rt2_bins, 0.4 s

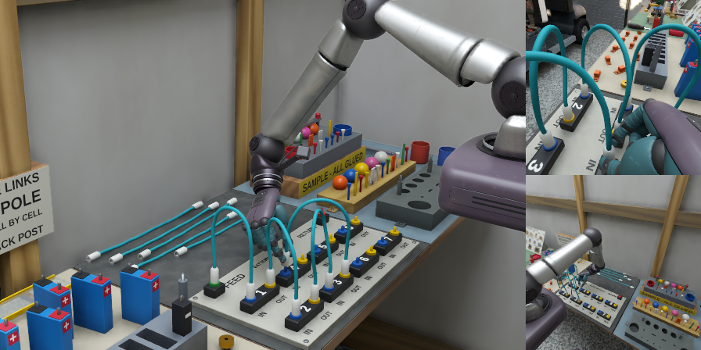R 448 132 81, -53 0 -85, 0 100 0, 3, tips 16 34 124, 16 60 126, 7 44 65, -10 42 57, -21 41 52. Base. Camera -197 1218 714, 51 -79 -35, -83 -55 3

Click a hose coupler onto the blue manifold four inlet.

0 129 128 122 132 101 126 255 128 128 128 128 128 128 128 128 128 128 128 128 128 128 128 128 128 128
